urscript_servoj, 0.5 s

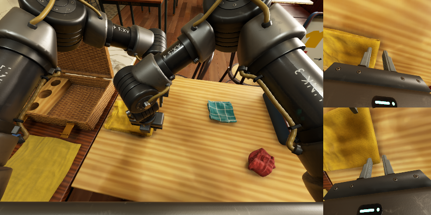R joints 110 -16 -115 109 -64 -1 42, 410 46 59, 22 -4 -97, -17 -99 0, 29. L joints 108 -4 -125 83 -56 25 -12, 535 25 59, -5 1 -100, -17 -99 0, 32. Torso joints 647. Base. Head 0 52. Camera 125 0 556, 61 0 -79, 0 -100 0
servoj([1.9218, -0.2763, -2.0048, 1.9045, -1.1225, -0.0122, 0.7395]) # right
rq_move(188) # right
servoj([1.8800, -0.0655, -2.1848, 1.4507, -0.9824, 0.4297, -0.2115]) # left
rq_move(181) # left
set_torso([0.647])
set_base([0.000, 0.000, 0.0000])
set_head([0.0011, 0.9091])

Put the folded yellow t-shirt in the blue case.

servoj([1.8155, -0.2744, -2.0195, 1.8635, -1.1621, -0.0904, 0.7056]) # right
servoj([1.8171, -0.0751, -2.2094, 1.4311, -0.9571, 0.3798, -0.2153]) # left
set_base([0.000, 0.000, -0.0004])
